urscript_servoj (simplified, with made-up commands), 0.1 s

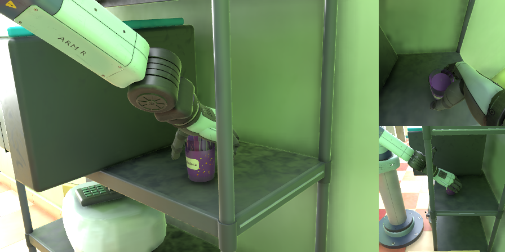R joints 30 65 52 98 -1 13 -27, 549 221 63, -27 47 -84, 87 49 0, 84, tips 15 -3 124, 21 96 126, 4 96 125, -12 96 122, -27 95 107. Camera 659 -498 316, -17 95 -27, 99 16 -5
servoj([0.5278, 1.1344, 0.9074, 1.7038, -0.0107, 0.2244, -0.4635])
rq_move(32)
set_thumb([0.015, -0.003, 0.124])
set_index([0.021, 0.096, 0.126])
set_middle([0.004, 0.096, 0.125])
set_ring([-0.012, 0.096, 0.122])
set_little([-0.027, 0.095, 0.107])

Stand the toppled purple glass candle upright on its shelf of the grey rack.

servoj([0.5707, 1.0961, 0.9382, 1.7250, -0.0056, 0.2342, -0.4648])
rq_move(5)
set_thumb([0.015, -0.009, 0.124])
set_index([0.021, 0.101, 0.126])
set_middle([0.004, 0.102, 0.126])
set_ring([-0.012, 0.102, 0.122])
set_little([-0.028, 0.102, 0.104])
